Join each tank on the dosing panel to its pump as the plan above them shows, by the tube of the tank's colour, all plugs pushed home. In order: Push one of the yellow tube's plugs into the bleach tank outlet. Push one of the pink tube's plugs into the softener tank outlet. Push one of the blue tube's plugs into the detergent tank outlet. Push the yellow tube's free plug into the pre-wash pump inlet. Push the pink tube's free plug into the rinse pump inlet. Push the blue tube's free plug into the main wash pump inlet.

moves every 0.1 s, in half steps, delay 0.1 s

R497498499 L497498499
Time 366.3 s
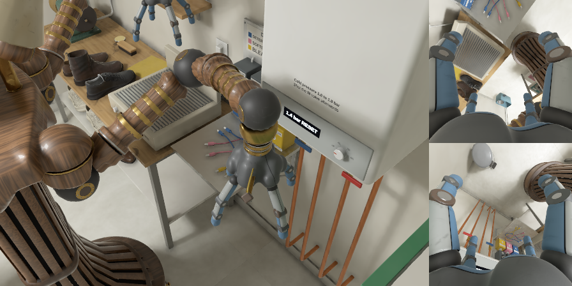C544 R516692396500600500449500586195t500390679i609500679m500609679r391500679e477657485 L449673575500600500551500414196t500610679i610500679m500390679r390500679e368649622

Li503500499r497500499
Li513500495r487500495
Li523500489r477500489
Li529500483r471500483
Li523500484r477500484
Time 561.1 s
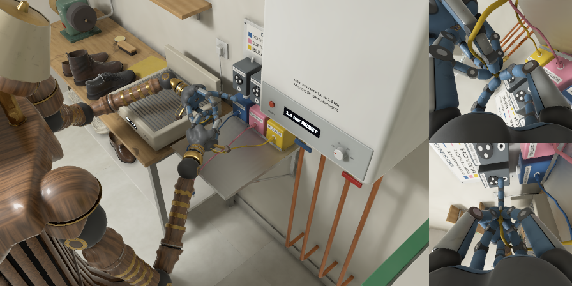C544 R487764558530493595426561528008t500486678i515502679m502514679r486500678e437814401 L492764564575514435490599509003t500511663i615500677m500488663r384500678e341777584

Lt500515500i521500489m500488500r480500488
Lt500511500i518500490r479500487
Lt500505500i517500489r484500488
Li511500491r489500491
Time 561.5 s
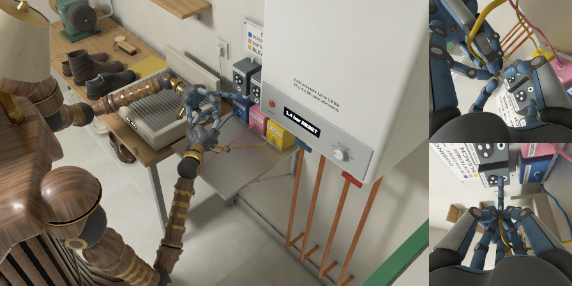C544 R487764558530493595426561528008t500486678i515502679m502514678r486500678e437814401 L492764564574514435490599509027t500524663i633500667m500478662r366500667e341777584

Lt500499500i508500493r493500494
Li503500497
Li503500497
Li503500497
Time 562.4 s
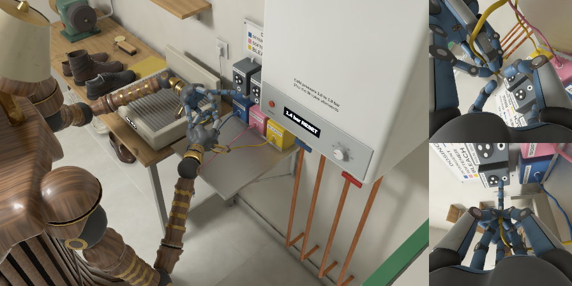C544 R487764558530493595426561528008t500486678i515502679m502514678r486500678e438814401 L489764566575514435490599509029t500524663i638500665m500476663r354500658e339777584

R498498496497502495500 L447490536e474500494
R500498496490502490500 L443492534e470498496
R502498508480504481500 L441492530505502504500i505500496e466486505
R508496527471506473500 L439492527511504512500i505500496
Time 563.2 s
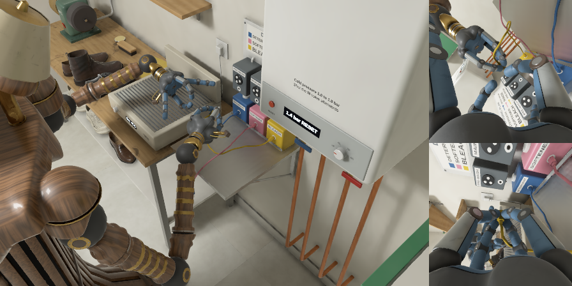C544 R489765568535511593446584510008t500486678i515502679m502514678r486500678e455806410 L465762581569532435476595522029t500524663i644500659m500476663r354500658e322765589

R512494555466506466500e568436577 L436492517534510534500
R514496554466506466500 L438494516534510534500
R518498554465506469500 L443494513534510534500
R522498552465506469500 L453494510536510533500i503500497e505400529
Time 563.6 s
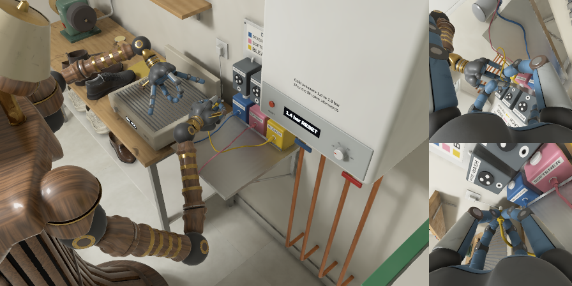C544 R493765580545525586469594489008t500486678i515502679m502514678r486500678e470792426 L450762585552564444457577547029t500524663i644500660m500476663r354500658e315741598

R527496549468506472500 L470494503533510527500
R531496544477506479500 L489494497526508522500
R534498536485504485500 L498496496517504514500
R532498528
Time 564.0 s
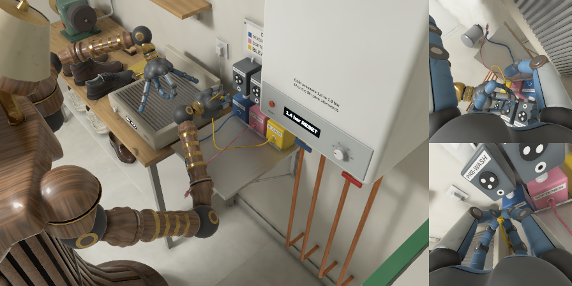C544 R499765590554533578486594470008t500486678i515502679m502514678r486500678e479777441 L443762588536583457448556564029t500524663i644500660m500476663r354500658e317722604

R523498517 L498498496501500502500
hold
R501496497
hold
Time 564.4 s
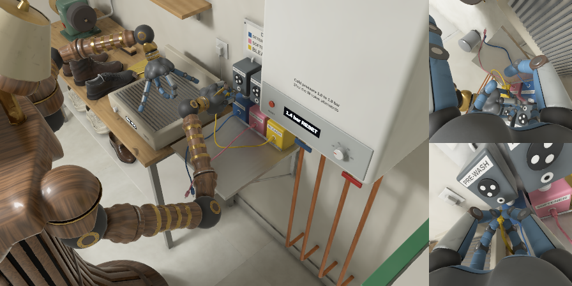C544 R505765596556534576490593465008t500486678i515502679m502514678r486500678e480772444 L443762588531587461446550568029t500524663i644500660m500476663r354500658e318719604

hold
hold
hold
L500498496
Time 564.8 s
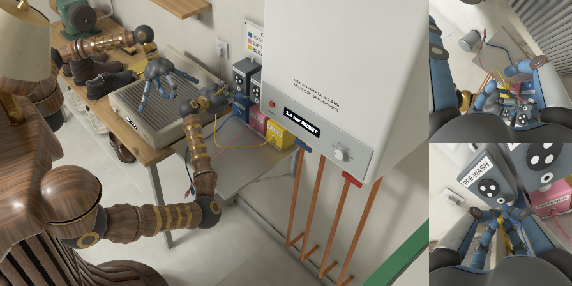C544 R505765596556534576490593466008t500486678i515502679m502514678r486500678e480772444 L443762588531586461446550568029t500524663i644500660m500476663r354500658e318720604

L502498495
hold
hold
hold
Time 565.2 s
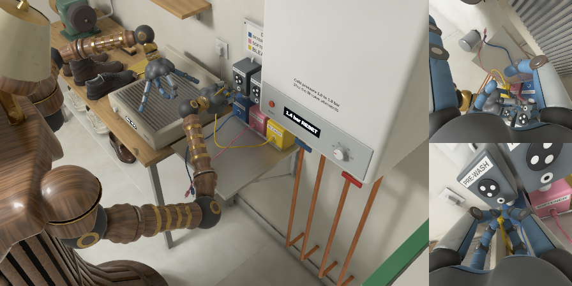C544 R505765596556534576490593466008t500486678i515502679m502514678r486500678e480772444 L443762587531586461446550568029t500524663i644500660m500476663r354500658e319720605

hold
R506500503498502501500t500536471i450498453m498450453r549500454
R513500511
R515500515500502500500
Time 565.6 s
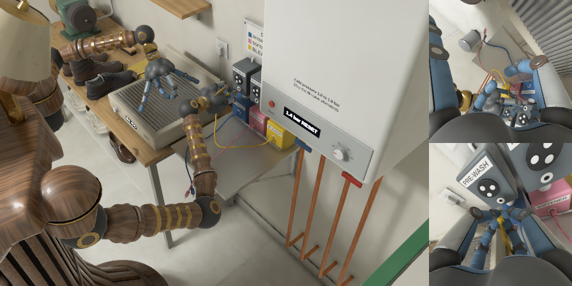C544 R505765597556534575490593465008t500486678i515502679m502514678r486500678e480772445 L443762587531586461446550568029t500524663i644500660m500476663r354500658e319720605

R514500513500502500500
R513498511500502500500
R515496510 L498498496
R514498508
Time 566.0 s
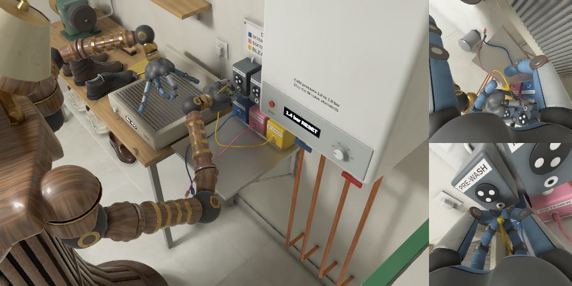C544 R509766600557535574489593465008t500486678i515502679m502514678r486500678e480769448 L443762587531586461446550568029t500524663i644500660m500476663r354500658e319720605

R514498508
R517498511
R519500514
R520500512
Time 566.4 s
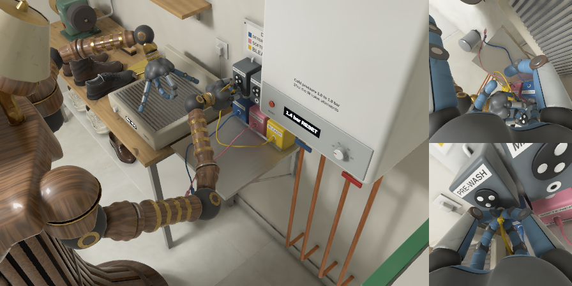C544 R512765603558535574489593465008t500487678i514502678m501514678r486500678e481767450 L443762587531586461446550568029t500524663i644500660m500476663r354500658e319720604

R524500514
R521498513
R517498511
hold
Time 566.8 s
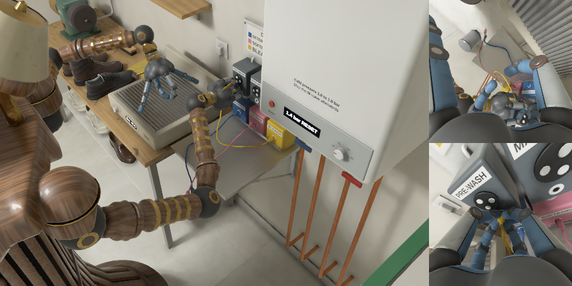C544 R513765604557535574489593465008t500488677i514504678m501515679r486501678e481766450 L443762587531586461446550568029t500524663i644500660m500476663r354500658e319720604

hold
R512498505t500531476i454496459m499453458r545499459
R507498501t500514489i475496480m499473479r525499480
R504498498t500493499i502496497m499501496r497499497
R501498497t500485502i513497501m499512500r486499501
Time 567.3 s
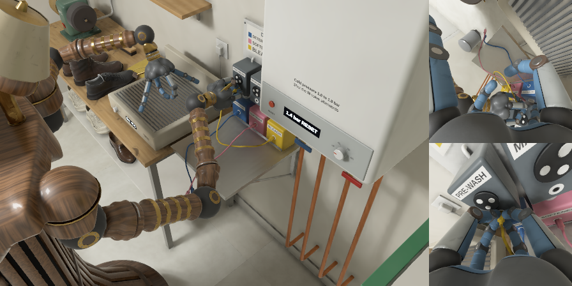C544 R513766604558535574489593465009t500487677i515503677m501515678r486501677e481766450 L443762588531586461446550568029t500524663i644500660m500476663r354500658e319720605

R498496496t500484503i515497502m499514501r485499502
R495494491t500484504i515497503m499514503r487500503
R487486480t500485505i511498503m499505502r495500502
R477474467t500486505i508499503m500500501r500500501
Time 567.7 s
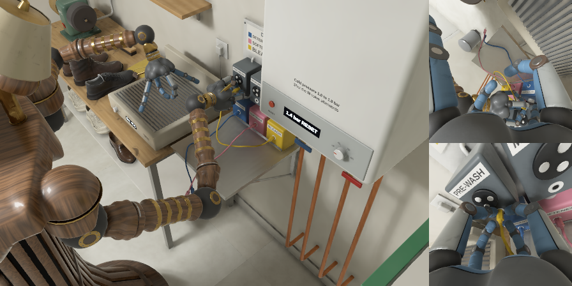C544 R512767603557536574489593464033t500477676i528500678m500529679r471500679e481767450 L443762588531586461446550567029t500524663i644500660m500476663r354500658e319720605

R468464454i500500501m500498500
R463468450t500500501i496501499
R459462447t500506499i495501499
R457458442501502502500t500505498i499501499m500502499r499500499e498518483
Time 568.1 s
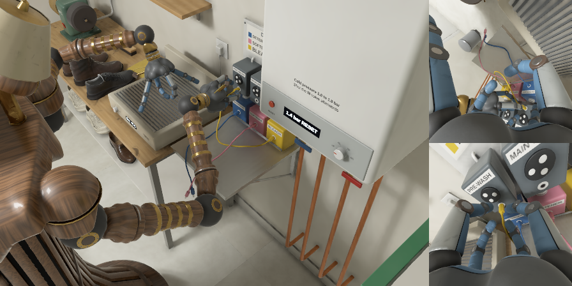C544 R505760593557535574489593465042t500466681i530500679m500528679r472500679e482770445 L443762587531586461446550568029t500524663i644500660m500476663r354500658e319720605

R452464437503504510500m500502500
R452476433506506519500
R452488429509512534500r499500500
R452502429512516542500
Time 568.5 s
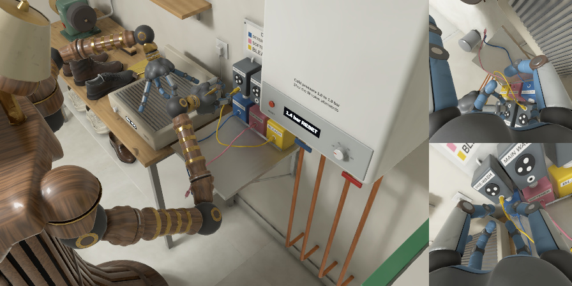C544 R495753580556538574478593469040t500470679i530500679m500530679r471500678e481775440 L443762587531586461446550568029t500524663i644500660m500476663r354500658e319720605

R452512430513518545500
R452520430513520545500
R452524430512522546500
R454526429509522545500
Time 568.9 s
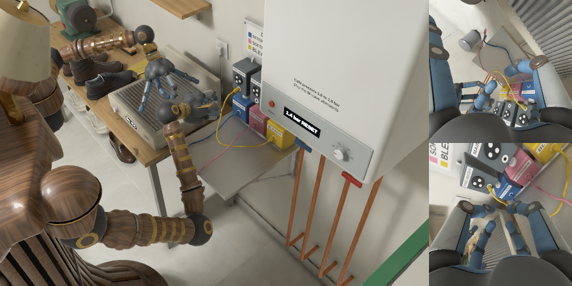C544 R485757565551548571445582484040t500470679i530500679m500530679r471500678e473785436 L443762587531586461446550568029t500524663i644500660m500476663r354500658e319720605

R454526429509524545500
R452526430511526544500
R453526432508526544500
R455526431507526542500
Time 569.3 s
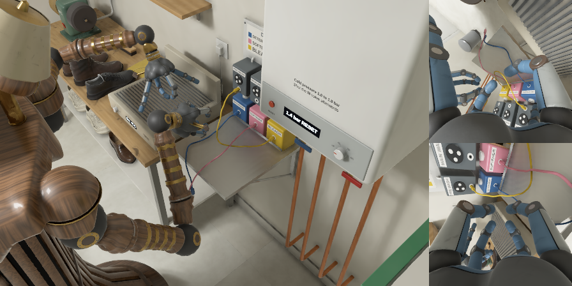C544 R475763551545559567420560502040t500470679i530500679m500530679r471500678e462795433 L443762587531586461446550568029t500524663i644500660m500476663r354500658e319720605

R454526429507528542500
R454526429505530543500
R455526431504530541500
R454530434504532541500
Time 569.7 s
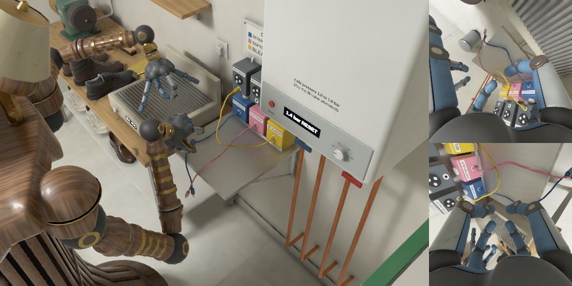C544 R465769536539568562408531523040t500470679i530500679m500530679r471500679e451802429 L443762587531586461446550568029t500524663i644500660m500476663r354500658e319720605

R457536435503532542500
R460538440502530538500
R472526458501522527500e496508477
R482516476500514516500e547488478
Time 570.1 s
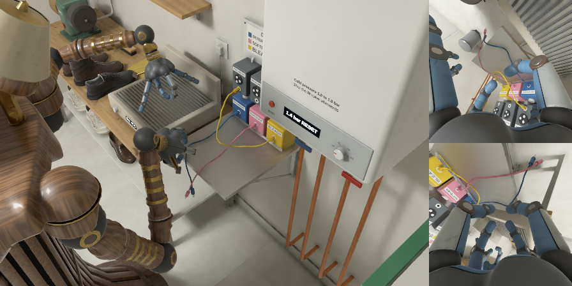C544 R456777524531576557410504544040t500470679i530500679m500530679r471500679e440808425 L443762587531586461446550568029t500524663i644500660m500476663r354500658e319720605

R492516482499510510500e564482476
R492518482499508510500e549486477
R490514482500508512500e534490483
R489514483500508512500e525494486
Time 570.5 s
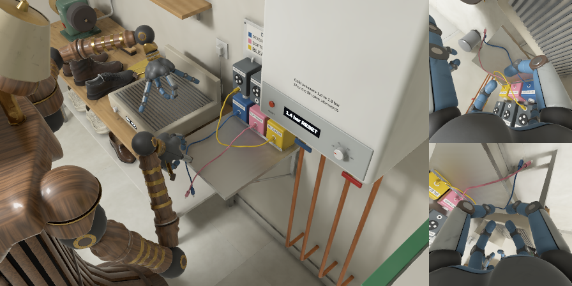C544 R455780521530578555414498550040t500470679i530500679m500530679r471500679e449806419 L443762587531586461446550568029t500524663i644500660m500476663r354500658e319720605

R491514484499508510500e518496488
R491516484499508510500e508498486
R485534476500518521500e476514477
R480556468501530531500e436534467
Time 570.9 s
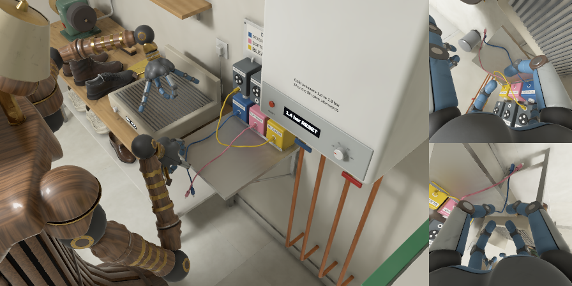C544 R452784517527581553419490557040t500470679i530500679m500530679r471500679e453806415 L443762587531586461446550568029t500524663i644500660m500476663r354500658e319720605

R480570468500534534500
R483576473498536533500
R489580481496538534500
R493582488495538532500
